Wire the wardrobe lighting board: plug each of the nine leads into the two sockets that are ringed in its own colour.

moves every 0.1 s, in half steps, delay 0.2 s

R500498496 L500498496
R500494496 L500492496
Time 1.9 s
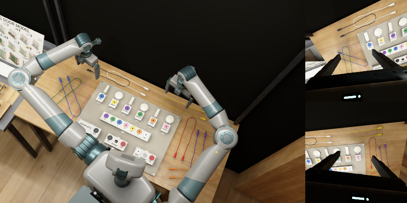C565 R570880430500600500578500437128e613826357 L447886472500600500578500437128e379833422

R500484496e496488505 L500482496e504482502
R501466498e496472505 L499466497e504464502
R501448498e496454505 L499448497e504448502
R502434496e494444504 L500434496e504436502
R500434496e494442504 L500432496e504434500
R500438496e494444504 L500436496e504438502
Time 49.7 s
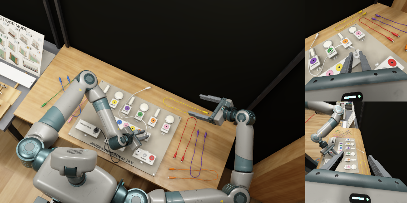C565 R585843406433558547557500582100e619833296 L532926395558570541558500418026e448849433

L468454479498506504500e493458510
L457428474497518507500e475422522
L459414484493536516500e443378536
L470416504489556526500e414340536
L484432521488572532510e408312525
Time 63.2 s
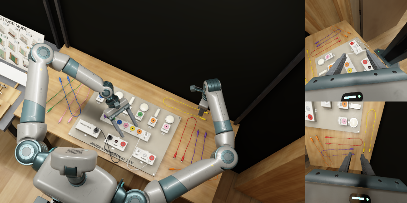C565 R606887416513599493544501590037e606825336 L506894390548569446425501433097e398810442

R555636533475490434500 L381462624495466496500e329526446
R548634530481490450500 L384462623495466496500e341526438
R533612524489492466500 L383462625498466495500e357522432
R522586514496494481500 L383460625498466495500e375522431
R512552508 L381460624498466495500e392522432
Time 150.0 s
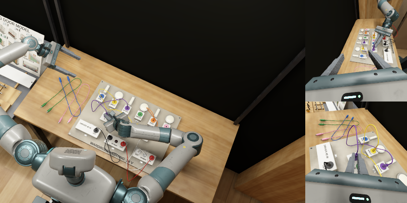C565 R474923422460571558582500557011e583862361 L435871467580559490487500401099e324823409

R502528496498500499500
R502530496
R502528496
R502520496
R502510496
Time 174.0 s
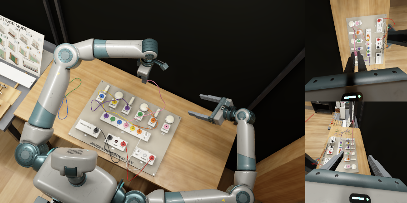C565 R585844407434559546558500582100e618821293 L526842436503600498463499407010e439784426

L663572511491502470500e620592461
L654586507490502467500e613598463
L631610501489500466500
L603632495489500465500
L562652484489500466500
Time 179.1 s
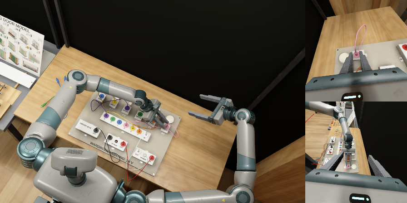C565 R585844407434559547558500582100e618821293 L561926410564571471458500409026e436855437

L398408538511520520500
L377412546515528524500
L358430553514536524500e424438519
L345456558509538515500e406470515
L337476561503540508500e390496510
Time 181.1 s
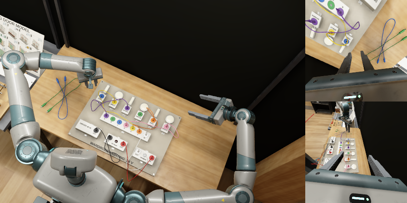C565 R585844407434559547558500582100e618821292 L448907461496598518404501473036e368823438

L365540573564524509500
L370562565548520506500
L381576556531514503500
L401576546521510503500
L425564535e456526467
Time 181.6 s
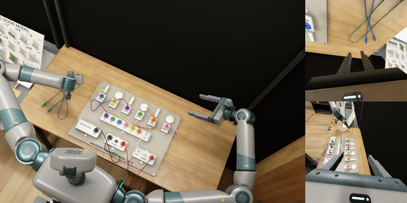C565 R585843407434559547558500582100e618821293 L421912477495577563400500491036e345830427

L453542521506504501500
L475520511
hold
L496500498
hold
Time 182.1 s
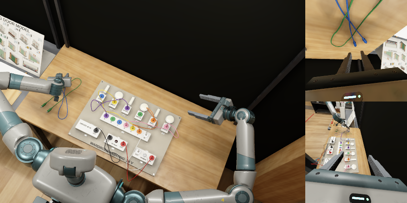C565 R585843407434559546558500582100e618821293 L406925485497571570400500496036e335836420

L499498497
hold
hold
L501498498
L503498499
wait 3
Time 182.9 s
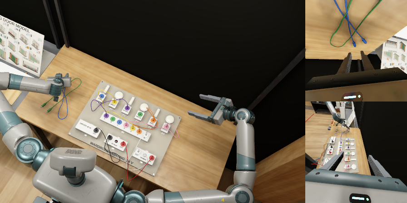C565 R585843407434559546558500582100e618821293 L406925485497571570400500496036e335836420

L499518497502496501489
L499538497502490501500
L502556496502488501500
L502558496500486500500
L502548496
L500534496
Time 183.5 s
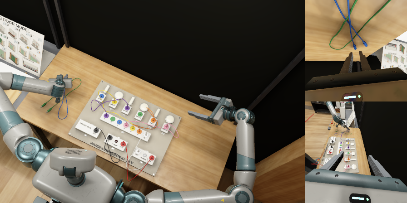C565 R585843407434559547558500582100e618821293 L406930485494570571400500492025e338839422

hold
L498506499
L499504497500500500500
hold
hold
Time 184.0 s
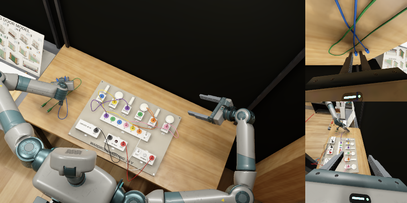C565 R585843407434559547558500582100e618821293 L407936484491570571401500488025e342842425

hold
hold
L499504497498500499474
hold
hold
hold
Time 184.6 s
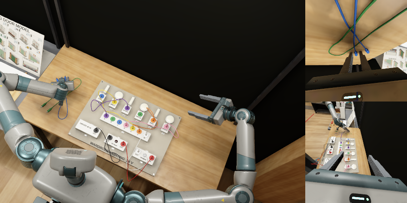C565 R585844407434559547558500582100e618821293 L407936484491570571401500488025e342842425

L500494500
L500474500
L500440500e487468494
L498398499e475448487
L496364494500498500500
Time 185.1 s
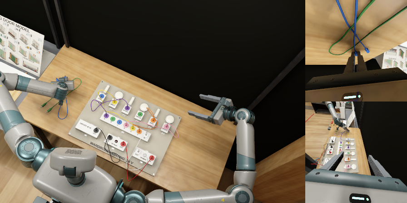C565 R585844407434559546558500582100e618821293 L407935485491571570401500488010e342842424

L497342488496494500500
L495334478491490500500
L495334467486484498500
L493334457480480496500e491430485
Re499498506 L493334451476476494500e500426491
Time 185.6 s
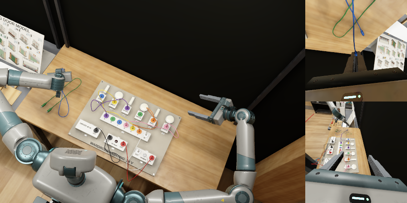C565 R585843407434559547558500582100e618821293 L406906483490572568401500485010e335830420

L491334452474476495500e505424494
L492332455474474495500e512424499
L491332461475474493500e517428501
L490330467477476492500e523428502
L490328474477476492500e528424501
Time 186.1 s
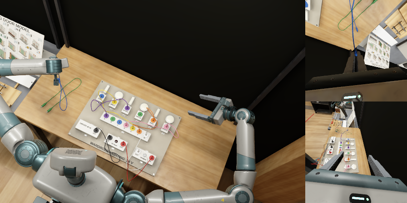C565 R585843407434559546558500582100e618821293 L405873474483583553405500469010e333816417

L489328480478476490500e532422501
L490328483478476490500e538410497
L491328485480478491500e540390485
L491328485480478491500e543366467
L491326485481478489500e547360458
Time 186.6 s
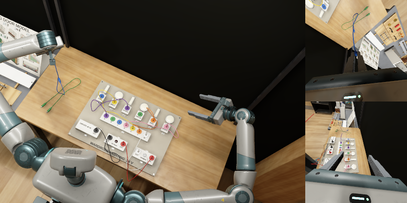C565 R585844407434559546558500582100e618821293 L403838469482592536412500453010e338801416

L494330493482476487500e560372463
L503338508481474485500e579384474
L517366531481472485500e599408498
L532402556481474483500e616434521
L545444575485476485500e624464542
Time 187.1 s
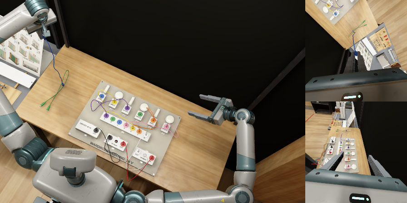C565 R585843407434559547558500582100e618821293 L402804469486597518421500439010e348775409

L553482587487478485500e625488553
L553508592488480488500e628506561
L554522594490482489500e636520563
L551532586491484490500e634530562
L547538576493486490500e627536554
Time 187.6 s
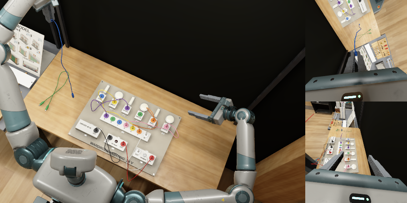C565 R585844407434559546558500582100e618821293 L412794484495600505432500427010e372766416

L541542564493486490500e633540546
L536544551493488490500e621542538
L529544537495488491500e599542533
L525544527495488491500e575544529
L522548521495488491500e568548528
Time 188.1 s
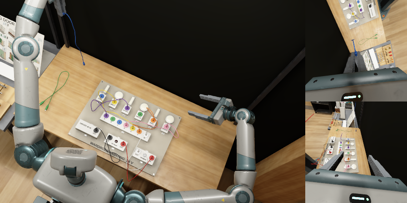C565 R585844407434559547558500582100e618821292 L422802499502600498439500421010e398772426

L518550514495490491500e537538521
L517554505495490491500e483518510
L515556496495490491500e437506503
L511558490496490489500e422508503
L510558487496490489500e431520507
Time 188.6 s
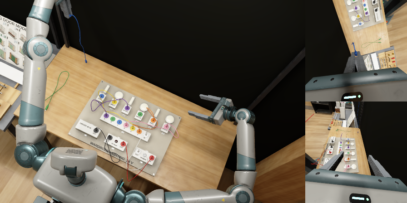C565 R585844407434559546558500582100e618821292 L427812504508600495445500416010e407778430

L511562485496490489500
L516582479494488489500
L520606465493486486500
L525626448490482483500
L534632428490480478500
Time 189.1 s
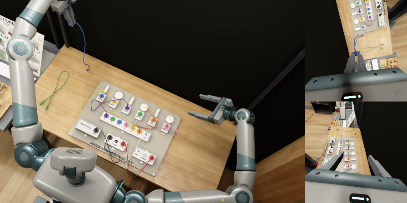C565 R585844407434559547558500582100e618821292 L430826501515599492452500412010e389780430

L545628408491478476500
L557618392491478476500
L567604379491478476500
L573590370493478477500e423542481
L578580364493480477500e438534481
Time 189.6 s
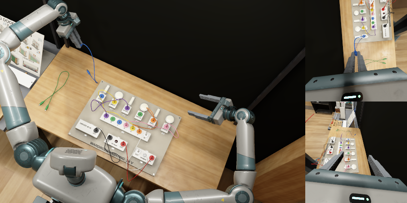C565 R584843407434559546557500582100e618821292 L439852485529595490465501406010e364791428

L579574362493480477500e453524483
L580574360494482480500e465528491
L579572362494480480500e472540499
L579574362496480479500
L578574364496480479500
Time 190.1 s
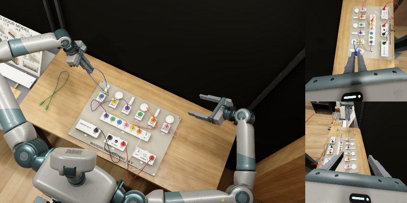C565 R585843407434559546557500582100e618821292 L455869458544589492480501402010e351798424

L577572366496482479500e513534519
L576568369496482479500e525544528
L572568377498484479500e534562537
L568568386498484479500e542584543
L567570394499486482500e555600549
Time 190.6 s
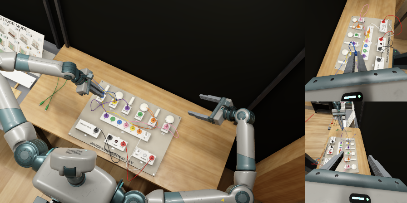C565 R585843407434559546558500582100e618821293 L471885431557582497494501400010e350805426

L566582411499486482500e564624548
Re499500506 L568600430499486482500e570646544
L565616457501486483500e564656533
L559626480500488485500e558654517
L543614502
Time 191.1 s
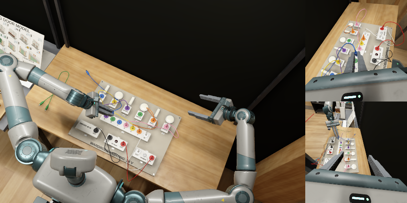C565 R585844407434559546558500582100e618821293 L485902412566575503504500400010e361825435

L527592514
L512558516
hold
hold
L497502501
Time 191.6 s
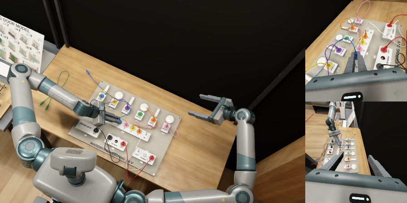C565 R585844407434559546558500582100e618820292 L493921413570571506508500400010e369848437

hold
hold
hold
hold
hold
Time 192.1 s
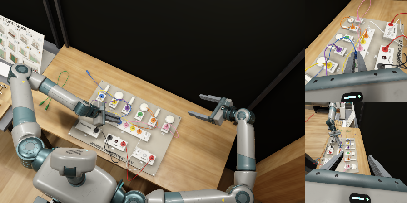C565 R585844407434559547558500582100e618820292 L493922413570571506508500400010e369849437

L496498498
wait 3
L498508499501500498500
L496518498500500496500
L496528498
L496530498
L496530498
L496532498
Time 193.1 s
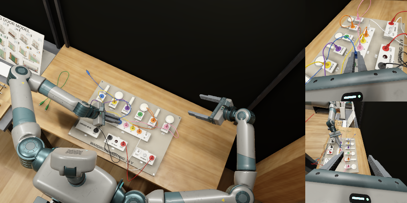C565 R585844407434559546558500582100e618820292 L492925413571570506508500400010e368852436

L496532498
L496524498
L496510498
L498498499
L498496499
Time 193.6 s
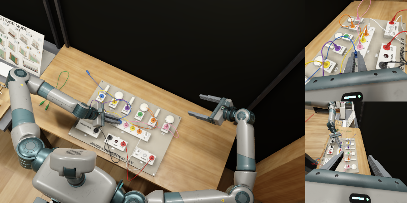C565 R585844407434559547558500582100e618820293 L492927413573568506508500400010e366856435

hold
hold
hold
hold
L496496498501500498516
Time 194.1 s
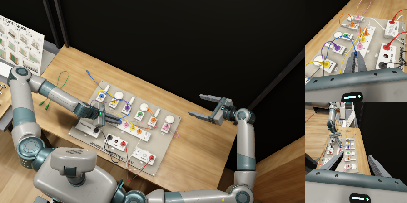C565 R585844407434559546558500582100e618820293 L493927413571570506508500400010e368854436

hold
hold
hold
L496496498
L486484498
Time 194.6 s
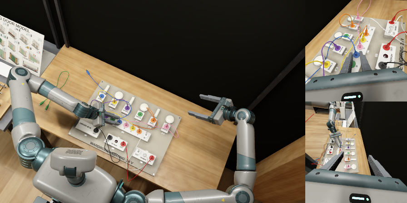C565 R585843407434559547558500582100e618820292 L492926413572570506508500400026e367854436

L469468497e475462498
L447442501500502504500e458426497
L434424506499506513500e455390498
L437422518500514524500e477368503
Re499500506 L450432528500520535500e509356510
L460444537500524544500
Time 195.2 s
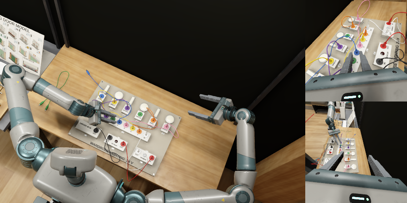C565 R585844407434559546558500582100e618820292 L486919414570571505508500400026e361845435

L461458548502526555500
L454470558504528565500
L448482567508530576500
L446488572512530582500
L444492576515532585500
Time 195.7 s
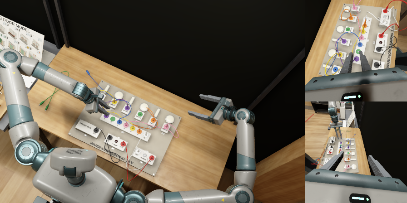C565 R585844407434559546558500582100e618820293 L476909422545589497492501400026e368815437

L443494580519532585500e656460513
L441492588524534583500e654480507
L439492598530536581510e639506507
L435490616532542576500e613522507
L433490632535548568500e579542509
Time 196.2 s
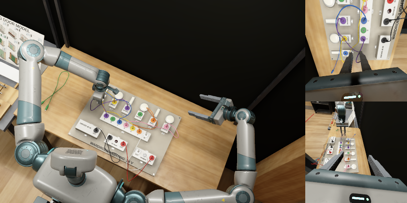C565 R585844407434559547558500582100e618820292 L465907438490599504469500405026e396800439

L432492649533554554500e525554513
L430498662529560539500e478556514
L433514665524558526500e443568516
L437538662518556519500e427584516
L444568641516544514500e439598514
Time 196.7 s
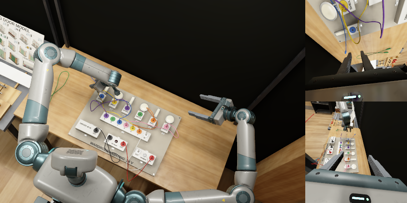C565 R585844407434559547558500582100e618820292 L453906465455583535439500421036e408807441

L453590621515534511500e451610511
L465590589514522508500e473606508
L474578563510514507500e489582504
L484550537507508503500
L492526518
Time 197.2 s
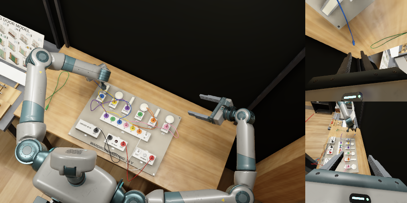C565 R585844407434559547558500582100e618820292 L442918493460574555419500442036e396825444

hold
L498502499
hold
hold
hold
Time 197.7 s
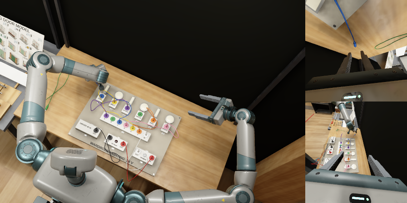C565 R585844407434559547558500582100e618820292 L440925498461571559417500444036e396831444

L498518499502500501489
L498538499
L498554499
L500556500
L498546499
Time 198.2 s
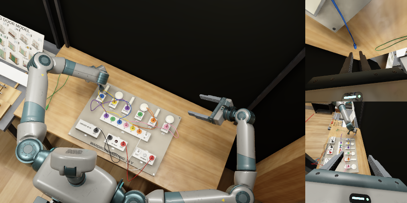C565 R585844407434559547558500582100e618820292 L440929498461571559417500444025e396832444

L498534499
L498518499
L498508499500502500474
hold
hold
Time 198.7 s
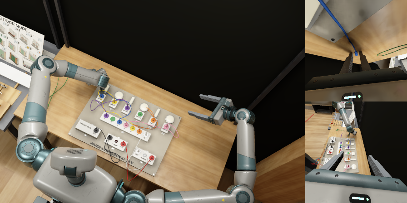C565 R585843407434559547558500582100e618820292 L440936498460570559417500444024e399839444

hold
L500502500
L500484500
L501460498499500497500
L501420492494498495500
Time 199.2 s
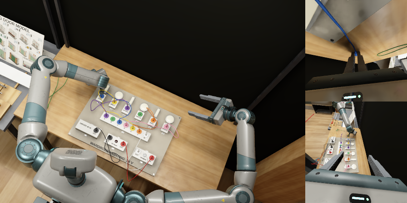C565 R585844407434559547558500582100e618820293 L440936498461570559417500445010e399839444

Re499500506 L504388482485496489500e463422499
L508378466470492480500
L512386453455488469500
L517418442440486458500
L519450438432486450500
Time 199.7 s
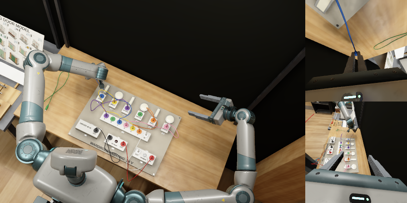C565 R585843407434559547558500582100e618820292 L442919495465578551418500443010e393828444

L520478436430484445500
L521492437432484441500
L521498437433484439500e435540484
L523500438434484438500
L525500439436484437500
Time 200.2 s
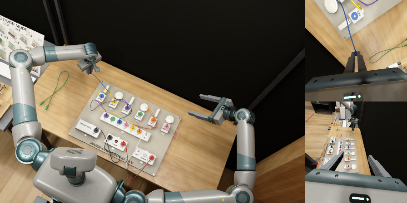C565 R585844407434559546558500582100e618820292 L446911482494600506425499434010e377824441

L528500436436482437500
L535506430439484436500
L546514422443484437500e465588480
L558534419458488451500e479582482
L566552420474492469500e501564492
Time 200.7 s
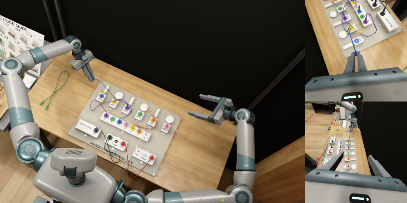C565 R585843407434559547558500582100e618821293 L452912469538586465432499426010e364836437

L561560433
L546552450
L526532472
hold
L501504494
